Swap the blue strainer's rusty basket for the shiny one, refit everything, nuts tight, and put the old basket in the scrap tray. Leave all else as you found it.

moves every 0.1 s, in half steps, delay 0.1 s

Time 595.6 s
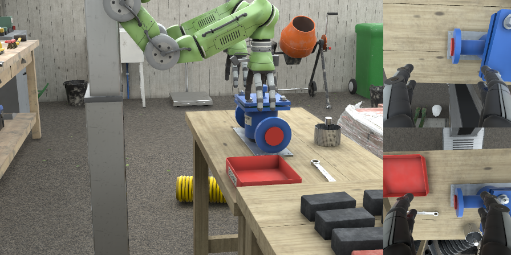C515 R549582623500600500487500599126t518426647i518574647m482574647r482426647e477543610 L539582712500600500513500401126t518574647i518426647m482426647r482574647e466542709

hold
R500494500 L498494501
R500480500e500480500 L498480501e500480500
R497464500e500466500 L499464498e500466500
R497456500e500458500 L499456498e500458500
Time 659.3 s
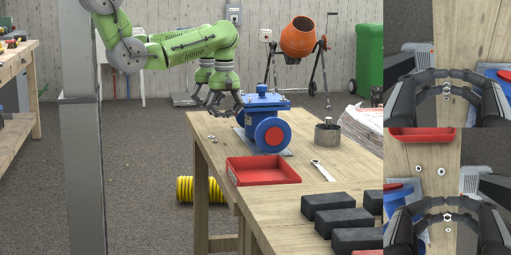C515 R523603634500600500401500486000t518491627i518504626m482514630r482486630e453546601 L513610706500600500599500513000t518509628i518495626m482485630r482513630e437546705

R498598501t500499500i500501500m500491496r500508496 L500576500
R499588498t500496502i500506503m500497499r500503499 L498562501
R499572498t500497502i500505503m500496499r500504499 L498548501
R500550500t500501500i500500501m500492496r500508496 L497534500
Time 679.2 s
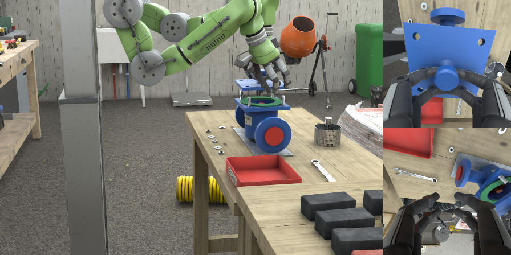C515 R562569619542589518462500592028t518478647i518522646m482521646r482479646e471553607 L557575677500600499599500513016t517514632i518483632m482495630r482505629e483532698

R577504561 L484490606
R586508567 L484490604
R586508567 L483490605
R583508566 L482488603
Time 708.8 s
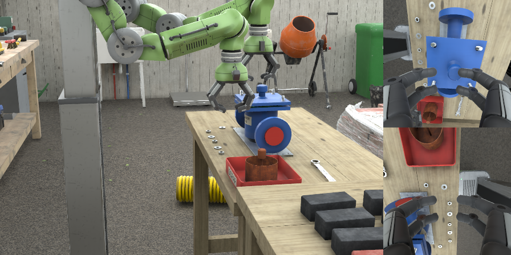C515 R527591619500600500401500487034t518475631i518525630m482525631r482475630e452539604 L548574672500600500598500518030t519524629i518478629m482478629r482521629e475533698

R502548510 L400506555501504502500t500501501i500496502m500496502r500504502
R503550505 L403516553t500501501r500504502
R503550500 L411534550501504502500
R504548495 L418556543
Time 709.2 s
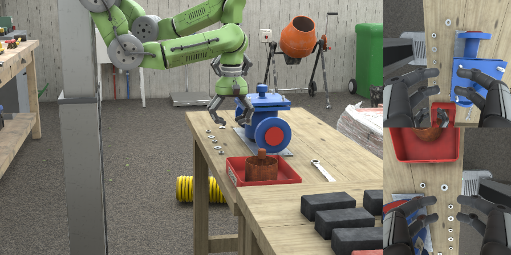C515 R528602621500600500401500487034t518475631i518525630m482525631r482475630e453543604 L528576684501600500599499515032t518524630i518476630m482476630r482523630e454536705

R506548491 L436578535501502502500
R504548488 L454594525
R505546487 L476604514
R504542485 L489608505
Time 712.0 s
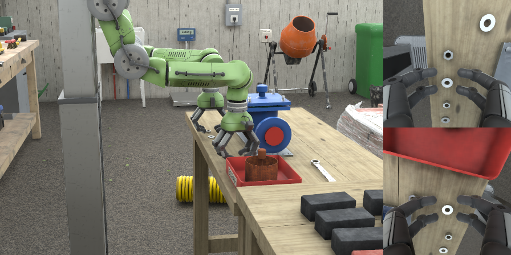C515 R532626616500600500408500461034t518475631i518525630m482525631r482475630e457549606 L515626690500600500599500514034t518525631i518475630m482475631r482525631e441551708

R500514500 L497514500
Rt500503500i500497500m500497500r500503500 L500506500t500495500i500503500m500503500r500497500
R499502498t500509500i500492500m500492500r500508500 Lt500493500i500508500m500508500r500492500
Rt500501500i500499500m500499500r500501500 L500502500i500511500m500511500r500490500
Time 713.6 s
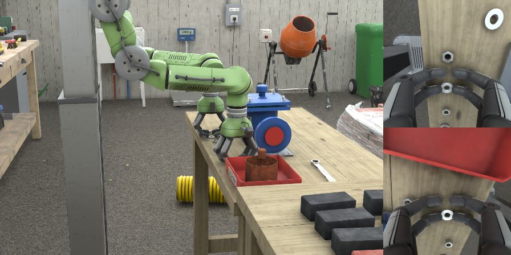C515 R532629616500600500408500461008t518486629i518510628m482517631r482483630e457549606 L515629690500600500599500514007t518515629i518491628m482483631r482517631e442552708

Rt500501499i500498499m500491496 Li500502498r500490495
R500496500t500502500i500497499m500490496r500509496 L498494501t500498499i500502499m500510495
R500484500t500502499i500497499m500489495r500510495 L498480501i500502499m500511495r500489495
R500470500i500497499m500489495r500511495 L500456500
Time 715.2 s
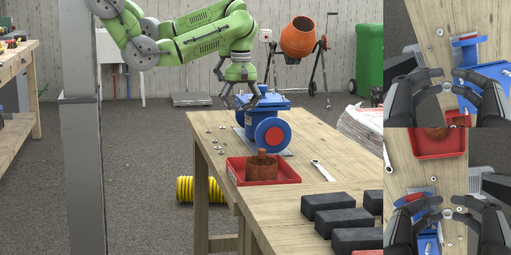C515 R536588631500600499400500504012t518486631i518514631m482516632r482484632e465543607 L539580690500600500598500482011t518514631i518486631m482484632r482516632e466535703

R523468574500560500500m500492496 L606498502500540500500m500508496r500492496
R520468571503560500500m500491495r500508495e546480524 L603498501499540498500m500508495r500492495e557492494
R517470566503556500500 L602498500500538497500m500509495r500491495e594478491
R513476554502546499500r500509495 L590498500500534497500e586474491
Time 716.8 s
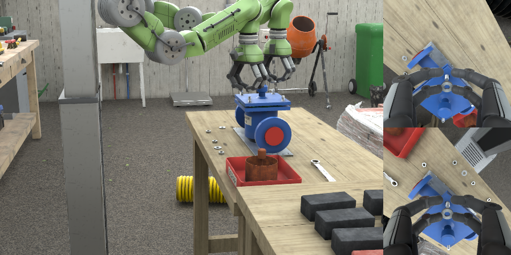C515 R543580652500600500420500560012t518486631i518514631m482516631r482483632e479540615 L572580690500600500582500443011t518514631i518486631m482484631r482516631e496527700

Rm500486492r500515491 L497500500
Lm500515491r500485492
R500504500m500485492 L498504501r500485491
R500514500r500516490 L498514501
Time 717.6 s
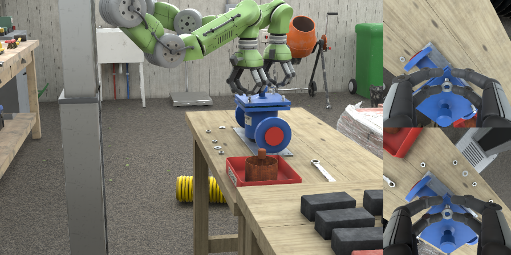C515 R543585652500600500420500560012t518486631i518514631m482516631r482483631e479543614 L572585690500600501582501443011t518514631i518486631m482484631r482516631e496530700

R497506500m500483490r500518489 L498506501
L497504500m500518489r500482489
R496502498
R499502498m500482489r500519488 L497502500
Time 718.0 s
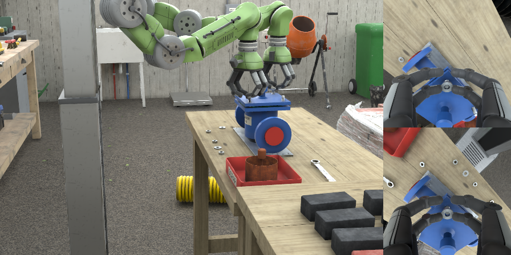C515 R543586652500600500420501560012t518486631i518514631m482516631r482483631e479543614 L572586691500600500582501443011t518514631i518486631m482484631r482516631e496530700

R499504498 L499502498r500481489
Re503492500 Lm500519488r500481488
R498500501m500481489r500520488 L497500500
R497500500m500481488r500520487 Lm500520488r500480488
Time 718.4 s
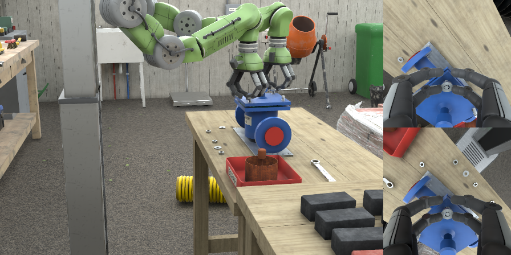C515 R543586652500600500420500560012t518486631i518514631m482516631r482483631e478543614 L572587690500600500582500443011t518514631i518486631m482484631r482516631e496530700

hold
Rm500480488r500521487 Lm500520487r500480487
Rr500521486 L498500501m500521487r500479487
Rm500480487
Rm500479487r500522486 Lm500521486r500479486
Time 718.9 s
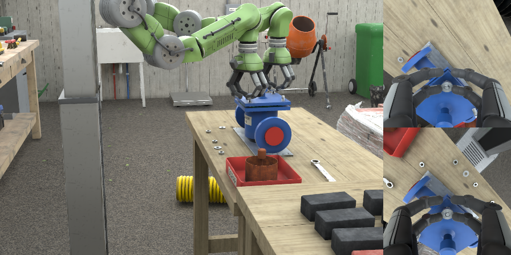C515 R543586652500600500420500560012t518486631i518514631m482516631r482483631e478543614 L572587691500600500582500443011t518514631i518486631m482484631r482516631e496530700

R497498502 Lr500478486
Rm500479486r500522485 Lm500522486
Rm500478486r500523485
R497498500 Lm500523485r500477485
Rr500523484
Rm500477485r500524484
R497504500 L497504500m500523484r500476484
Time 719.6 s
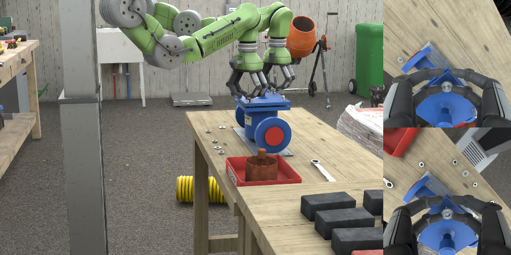C515 R543586652500600500420500560012t518486631i518514631m482516631r482483631e478543614 L572587691500600500582500443011t518514631i518486631m482484631r482516631e496530700

R497512500r500524483 L497510500m500524484
R497514500r500525483 L497514500
R498512501t500497500i500503500m500479485r500522484 L498512501t500503500i500497500m500522484r500478484
R498508501t500492500i500509500m500485486r500517485 L500506500t500509500i500492500m500516486r500484486
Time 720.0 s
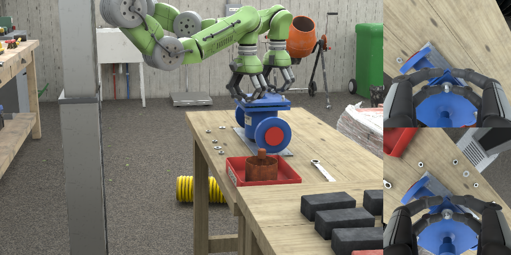C515 R543589652500600500420500560013t518485631i518514631m482516631r482483631e478544614 L572590691500600500582501443012t518514631i518486631m482484631r482516631e496532700

Rt500490500i500511500m500488487r500513486 Lt500511500i500489500m500512487r500488487
Rt500492500m500490488r500511487 L497500500m500511487r500489488
Rm500491491r500510490 Li500495500m500510490r500491490
R497498500m500492493r500509492 Lm500509492r500492493
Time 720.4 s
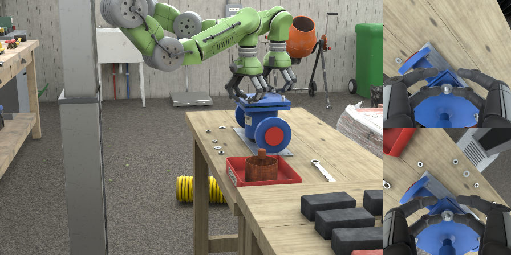C515 R543589652500600500420500560034t518475631i518525631m482518626r482483626e478545614 L572590690500600500582500443033t518525631i518475631m482483626r482517626e496532700

Rm500493495r500508494 Lm500508495r500493495
Rm500494497r500507496 Lm500506496r500494496
Rm500495498r500505498 Lm500505498r500495498
Rm500496499r500504499 Lm500504499r500496499
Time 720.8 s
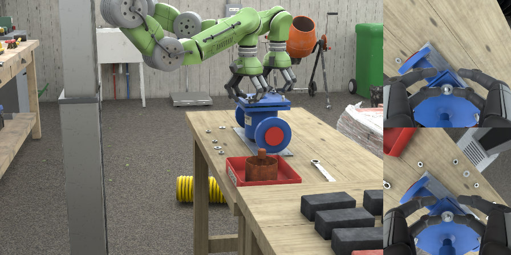C515 R543589652500600500420500560035t518475631i518525631m482518626r482483625e478545614 L572590691500600500582500443034t518525631i518475631m482483625r482518625e496532700

Rm500498500r500502500 Lm500502500r500497500
Rm500499501r500501501 Lm500501501r500499501
Rm500501502r500500502 Lm500499502r500500502
Rm500502503r500498503 Lm500498502r500502502
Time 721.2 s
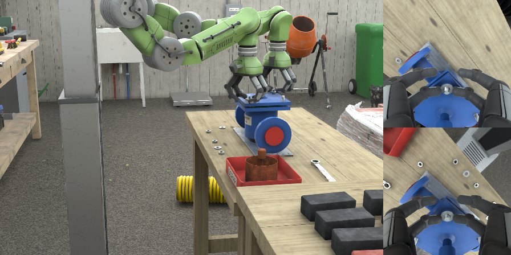C515 R543589652500600500420500560035t518475631i518525631m482517627r482483627e478545614 L572590691500600500582500443034t518525631i518475631m482483627r482517627e496532700

Rm500505503r500497503 Lm500495503r500505503
Rm500506503r500494503 Lm500494503r500506503
Rm500505502r500494502 Lm500494502r500506502
Rm500504501
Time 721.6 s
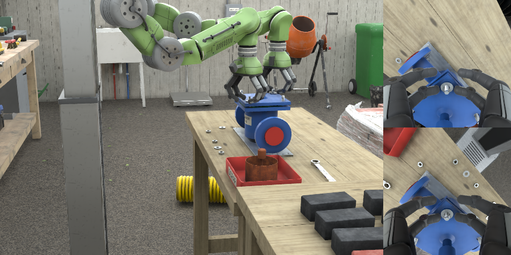C515 R543589652500600500420500560035t518475631i518525631m482523630r482478630e478545614 L572590691500600500582500443034t518525631i518475631m482477630r482523630e496532700

Rm500502500
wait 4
L497498500
hold
L497496500
hold
hold
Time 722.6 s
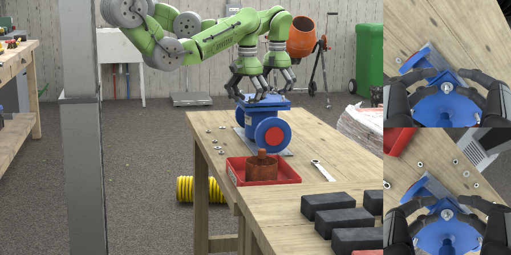C515 R543589652500600500420500560035t518475631i518525631m482525631r482475630e478545614 L572590690500600500582500443034t518525631i518475631m482475630r482525630e496532700

hold
R497484500 L497478500
R497468500500498500500 L492458503500498500500
R487458499500490500500 L469454519500488500500
R472458498500476500500 L443464537500474500500
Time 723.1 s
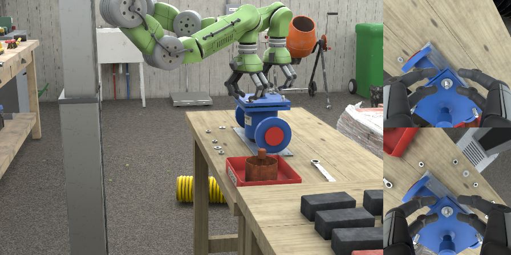C515 R543585652500600500420500559035t518475631i518525631m482525631r482475630e478542614 L571584691500600500583500444034t518525631i518475631m482475630r482525630e493530700

R449470497500452500500 L420480553500464500500
R428490494498432501500 L409492561500460500500
R421508492498424501500 L405500566500456503500
R427524493501426502500 L407504565500456503500
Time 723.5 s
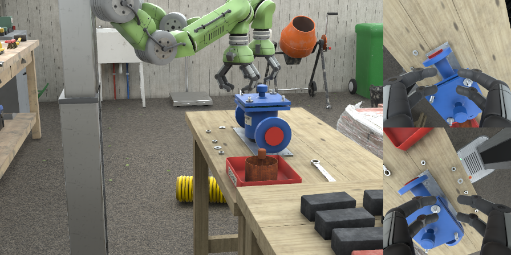C515 R531581651501600500403501525035t518475631i518525631m482525631r482475630e468539608 L555580702501600500595499468034t518525631i518475631m482475630r482525630e476534705

R445548495501442502500 L410516563501458502500
R465570495500464500500 L412532559501460502500
R483580497500482500500 L422554552501462502500
R493582497 L434574546501468502500
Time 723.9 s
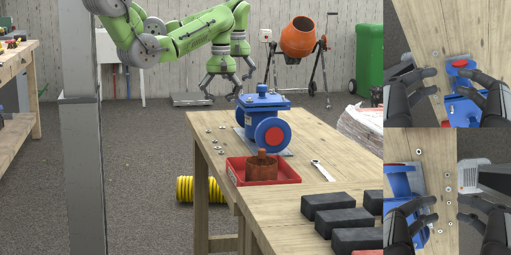C515 R521592649500600500401500488035t518475631i518525631m482525631r482475630e461544603 L536585715501600500600499498034t518525631i518475631m482475630r482525630e459539706

R497584500 L452592533501478502500
R498584501 L468602520501486502500
R500580500 L484606511
R499572498 L492602503500498500500
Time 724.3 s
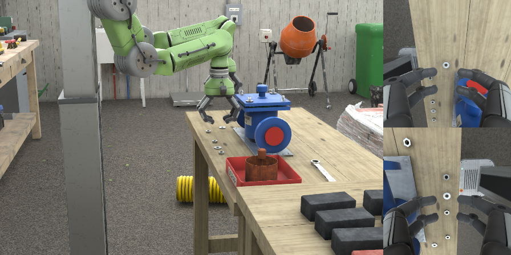C515 R520610650500600500401500487035t518475631i518525631m482525631r482475630e460549602 L527605722500600500599500513034t518525631i518475631m482475630r482525630e452546705

R499554498 L497582500
R499534498 L499556498
R499516498 L499528498
hold
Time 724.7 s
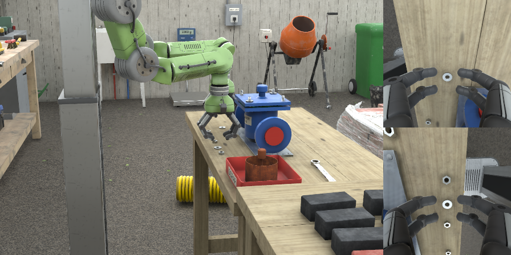C515 R520621649500600500401500487035t518475631i518525631m482525631r482475630e460550602 L527621722499600500599501513034t518525631i518475631m482475630r482525630e452549705

hold
R497498500
R498500501 L500500500
R498508501 L500506500
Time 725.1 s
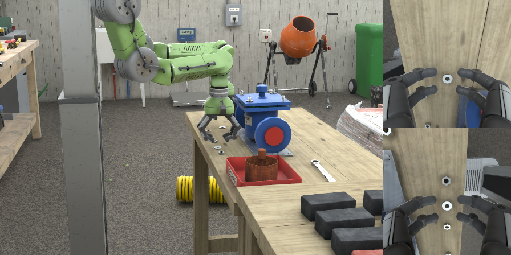C515 R520621649500600500401500487035t518475631i518525631m482525631r482475630e460550602 L527621722500600500599500513034t518525631i518475631m482475630r482525630e452549705

R500514500 L500514500
R499522498 L500522500
R499528498 L499526498
R497528500 L499526498
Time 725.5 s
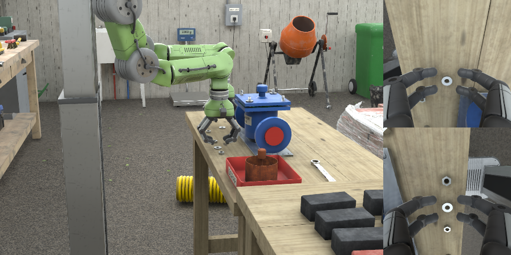C515 R520625649500600500401500487035t518475631i518525631m482525631r482475630e461551602 L527625722500600500599500513034t518525631i518475631m482475630r482525630e453550705

R497522500 L499522498
R499514498 L498514501
Rt500504500i500497500m500497500r500503500 Lt500495500i500503500m500502500r500497500
R497502500t500509500i500492500m500492500r500508500 L497502500t500493500i500509500m500508500r500492500
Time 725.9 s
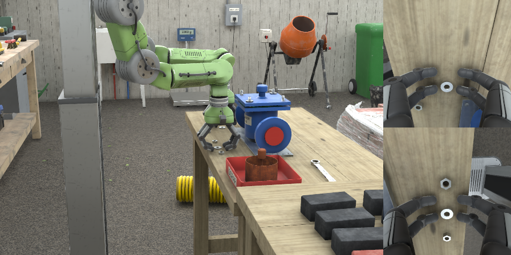C515 R521629649500600500401500487035t518475631i518525631m482525631r482475630e461552603 L527629722500600500599500513034t518525631i518475631m482475630r482525630e454551705

R497502500t500501500i500499500m500499500r500501500 L499502498i500511500m500511500r500490500
Rt500502498i500496498m500496498r500504498 Li500505500m500505500r500495500
Rt500501500i500496500m500496500r500504500 Li500504500m500505500r500495500
Lt500499500i500502500m500499500r500499500
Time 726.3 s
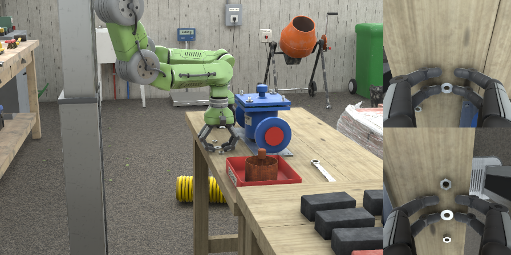C515 R520629649500600500401500487025t518479630i518521630m482520630r482480630e461552603 L527629722500600500599500513018t518518631i518484631m482483630r482517631e454551705

Rt500503501i500496501m500496501r500504501 Lt500497500m500499500r500500499
Rt500504500i500496500m500496500r500503500 Lt500499500m500501500r500499500
Rt500504500m500501500r500499500 Lt500499498i500503498m500504498r500496498
Rt500500499i500498499m500497499r500503499 Lt500499498i500505497m500507497r500494497
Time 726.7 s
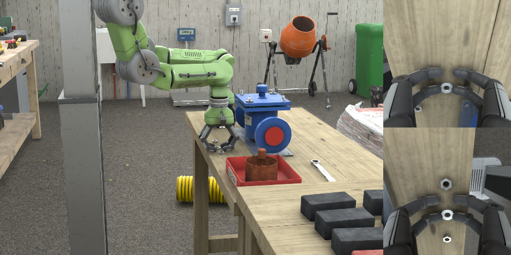C515 R520629650500600500401500487016t518484631i518515631m482517631r482483631e461552603 L527629722500600500599500513015t518516631i518486631m482482631r482517630e454551705

Rt500500498i500496497m500494497r500506497 Lr500494498
Lt500498500i500504499m500507498r500493498
Rt500502499i500496498m500493497r500507497 Lt500498499i500503499m500508497r500492497
Ri500497499m500492497r500508497 Lt500498499i500503499r500491496
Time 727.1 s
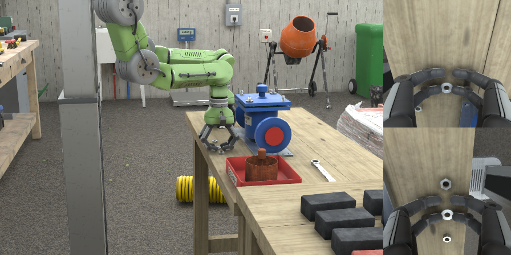C515 R520629649500600500401500487011t518484629i518512628m482517630r482483630e461552603 L527629722500600500599500513008t518515629i518491628m482483630r482516631e454551705

Rt500503500i500497500r500509497 Lt500498499i500503499m500510496
R500492500t500502499i500497499m500491496r500510496 L497496500t500498499r500490495
R500478500t500502499i500497499m500490495 L497486500i500503499m500511495r500489495
R500454500t500502499i500497499m500489495r500511495 L500470500t500501503i500492504m500503500r500498500
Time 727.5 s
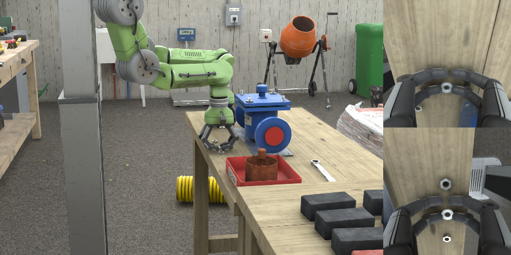C515 R520628649500600500401500487005t518487628i518508627m482517631r482484631e461552602 L527629722500600500599500513003t518513628i518494627m482483631r482516631e453550705

R497430500t500499503i500506504m500497500r500503500 L500456500i500492504m500504500r500497500
R497412500t500498503i500507504m500496500e498476497 L497444500m500504499e497496500
R497400500r500503499 L497432500i500497501m500505499
R501394502m500495498r500504498 L500424497500498500500m500505498r500496498
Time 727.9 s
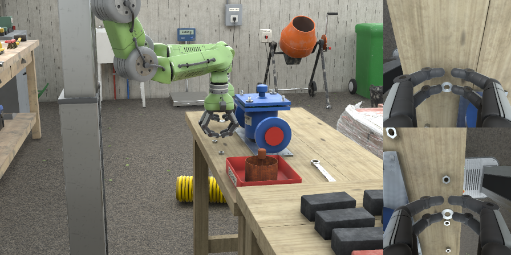C515 R520612649500600500401500487010t518487631i518512630m482517632r482484632e460547601 L527619722500600500599500513011t518514631i518487631m482484632r482516632e452549705

R507394503498496501500 L501422492500494500500r500495498
R521398502498490501500m500494498 L505422479500488500500m500505497
R542404505498484501500m500494497r500505497 L509428467500480500500m500506497
R563420507498476501500r500506497 L514436454500472500500r500494497
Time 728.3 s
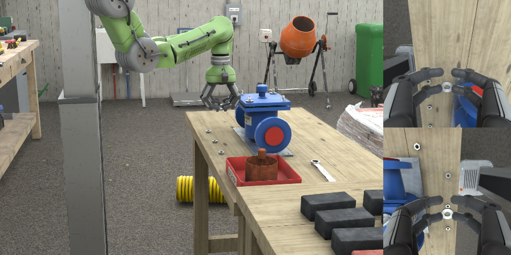C515 R523590650500600500402500482012t518486631i518514631m482516632r482484632e464541605 L528602719501600500598499519011t518514631i518486631m482484632r482517632e452546705

R583442510500468500500m500493497 L517448444498464501500m500507497r500493497
R596466511500464500500m500493496r500507496 L520456437498460501500m500507496r500493496
R603482511500460500500 L522458434498458501500r500492496
R606492512499458498500m500492495r500508496 L520460430498458501500
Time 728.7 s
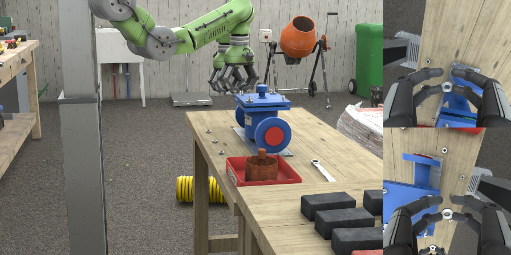C515 R542580652499600500408499460012t518486631i518514631m482516632r482484632e480535615 L531591707501600500589499545011t518514631i518486631m482484632r482517632e457544705

R607496510500458497500 L520460430498458501500m500508495r500491495
R603498511500460497500r500508495 L517464434498460501500
R600500511500460497500m500491495r500509495 L516464440500462500500m500509495
R587500510500466497500 L513470449500468500500m500509495r500490495
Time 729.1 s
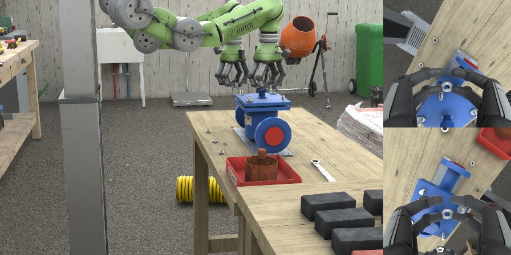C515 R564579655499600499425499434012t518486631i518514631m482516632r482483632e499530623 L536583693500600500572500570011t518514631i518486631m482484632r482517632e464542703

R565498509500474497500m500490494r500510495 L508478463497478500500m500510494r500490494
R538500505500484497500 L504488478497488500500r500489494
R514500502r500511494 L500494493
Rm500489494 L496496498500498500500m500511494r500489493
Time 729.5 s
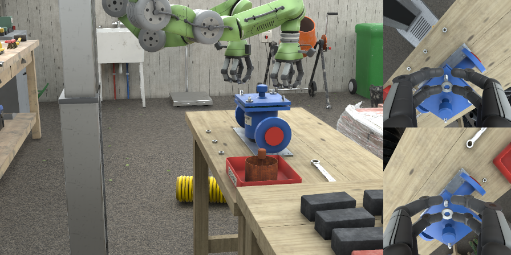C515 R577579656499600499437499423012t518486631i518514631m482516631r482483632e507527625 L538580686500600500561500579011t518514631i518486631m482484631r482516632e467541702

L496498501r500488493
Rr500512494
Rm500488493r500512493 Lm500512494r500487493
Rr500513493 Lm500512493r500487492
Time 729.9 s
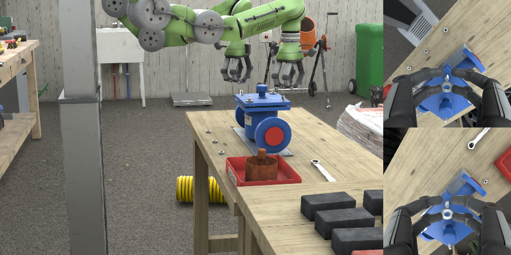C515 R577579656500600499437500423012t518486631i518514631m482516631r482483632e507527625 L538579686500600500560500580011t518514631i518486631m482484631r482516632e467541702

Rm500487493 L502500499m500513493
R497500500 Lr500486492
R497500500m500486492r500514492
Lm500514492r500485491
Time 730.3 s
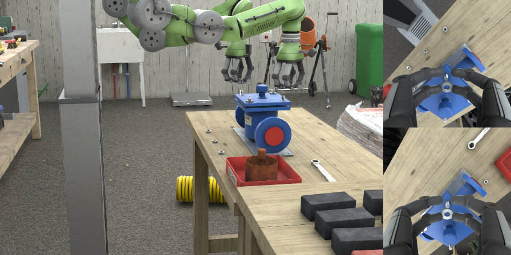C515 R577580656500600499436500423012t518486631i518514631m482516631r482483631e507527625 L538580686500600500560500580011t518514631i518486631m482484631r482516631e467541702

Rr500515492 L498498501
R497500500m500485492 L498500501m500515492
R497510500m500485491r500516491 L497510500r500484491
R497522500 L496520498m500516491r500484490
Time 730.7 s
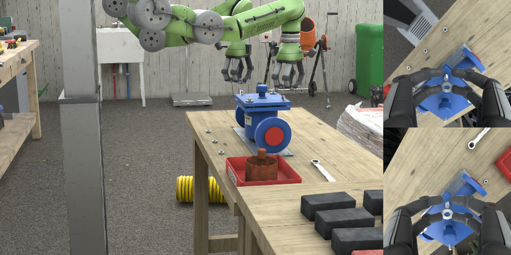C515 R577580656500600499437500423012t518486631i518514631m482516631r482483631e507528625 L538580686500600500560500580011t518514631i518486631m482484631r482516631e467542702

R499524498m500484491 L496524498
R499520498 L497522500r500483490
R497512500m500484490r500517490 L498514501m500517491
R496508501m500483490 L496508501m500517490r500483489
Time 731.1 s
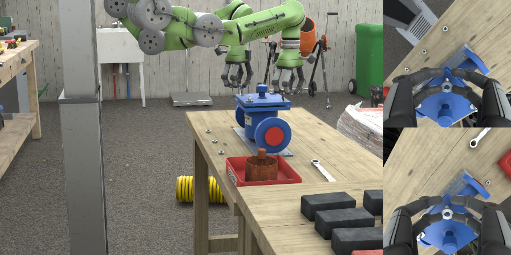C515 R577585656500600499436499423012t518486631i518514631m482516631r482483631e506529625 L538585686500600500560500580011t518514631i518486631m482483631r482516631e466544702

R497504500r500518490 L496504501r500482489
R499502498r500518489 L497502500m500518490
Rm500482489r500519489 L499502498m500518489
R500502500 L500502500m500519489
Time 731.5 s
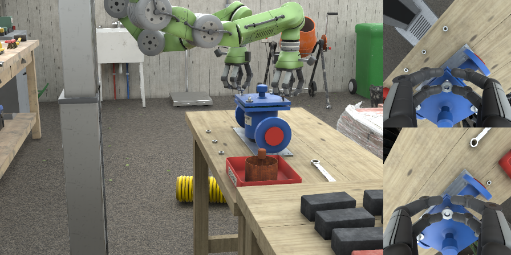C515 R577586656500600499436500423012t518486631i518514631m482516631r482483631e506530625 L538586686500600500560500580011t518514631i518486631m482483631r482516631e466545702

Rr500519488 L500502500r500481488
R497502500m500481489r500520488 L497502500m500519488
Rm500481488 Lm500520488r500480488
Rm500480488
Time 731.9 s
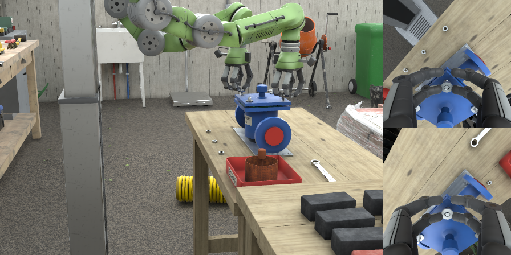C515 R577587656500600499436500423012t518486631i518514631m482516631r482484631e506530625 L538586686500600500560500580011t518514631i518486631m482483631r482516631e466545702

Rr500521487 Lm500520487r500480487
Lm500521487r500479487
Rm500479487
Rr500522486
R497498500 Lm500522486r500478486
Rm500478486 L496498498
R497498500
Rr500523485 L497500500m500523486
Lm500523485r500477485
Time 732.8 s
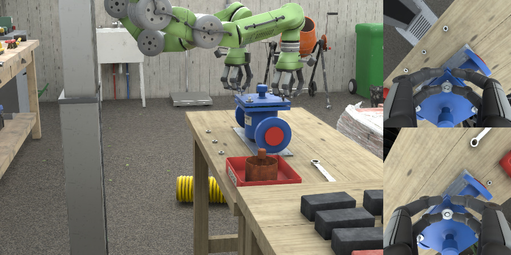C515 R577586656500600499436500423012t518486631i518514631m482516631r482483631e506530625 L538586686500600500560500580011t518514631i518486631m482483631r482516631e465545702

Rm500477485
Rr500524484 Lm500524485
R497504500 L497504500m500524484r500476484
R497510500 L497510500
R497514500m500476484r500525483 L497514500
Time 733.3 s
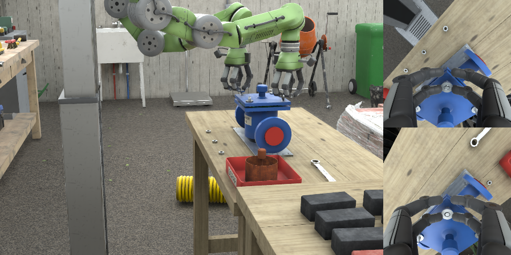C515 R577587656500600499436500423012t518486631i518514631m482516631r482484631e506531625 L538587686500600500560500580011t518514631i518486631m482483631r482516631e465546702

R499512498t500497500i500503500m500479485r500522484 L497514500t500503500i500497500m500522484r500478485
R499506498t500491500i500509500m500485486r500516486 Lt500509500i500491500m500516486r500484486
Rt500489501i500511500m500488487r500513487 L497502500t500511501i500489500m500513487r500488487
Rt500492500m500489488r500511487 Lt500508500m500511487r500489487
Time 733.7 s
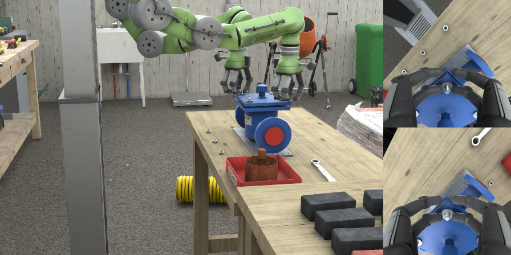C515 R577589656500600499436500423022t518480631i518519631m482517630r482484630e506531625 L538590686500600500560500580022t518519631i518482631m482483630r482517630e465547702

Rm500490490r500509490 Lm500510490r500490490
Rm500491493r500508492 Lt500501499m500508492r500491492
Rm500492495r500507495 Lm500507494r500492494
Rm500493496r500506497 Lm500506497r500493496
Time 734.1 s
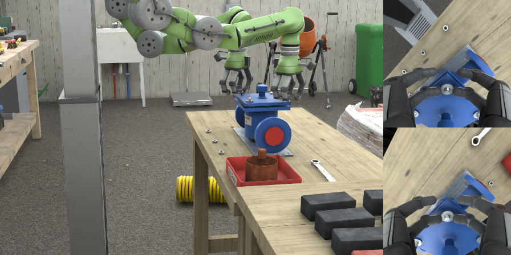C515 R577589656500600499436500423035t518475631i518525631m482518626r482483625e506531625 L538590686500600500560500580034t518525631i518475631m482483625r482518626e465547702

Rm500495497r500505498 Lm500505499r500494498
Rm500496499r500504500 Lm500503500r500495499
Rm500497500r500502501 Lm500502501r500497500
Rm500499501r500501502 Lm500501501r500498500
